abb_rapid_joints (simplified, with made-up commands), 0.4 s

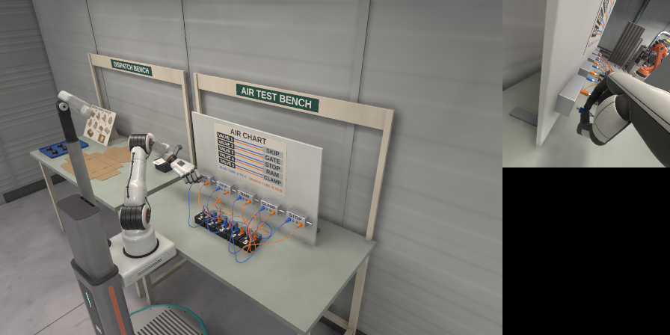R joints -41 38 86 -78 103 119, 614 221 980, 27 -20 -94, 0 -98 21, 0, tips 26 51 154, 26 79 157, 9 64 89, -15 61 80, -31 60 72. Torso joints 547. Base. Camera -578 -1274 2063, 67 58 -46, 65 -76 -2
MoveAbsJ [-40.9,38.3,85.9,-77.6,103.0,119.1], v10, fine, tool0;
g_MoveTo 0.0;
Set_thumb [26.0,51.1,154.3];
Set_index [26.0,78.7,156.8];
Set_middle [9.3,63.8,88.7];
Set_ring [-14.7,61.4,79.5];
Set_little [-31.5,59.9,72.2];
Set_torso [547.5];
Set_base [0.0,0.0,0.0];

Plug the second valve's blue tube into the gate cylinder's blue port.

MoveAbsJ [-40.3,39.1,84.4,-77.7,102.5,119.1], v30, fine, tool0;
Set_thumb [27.0,60.1,150.3];
Set_index [27.5,69.2,152.3];
Set_middle [9.3,64.8,88.6];
Set_ring [-14.7,61.4,78.4];
Set_little [-30.7,59.9,72.3];
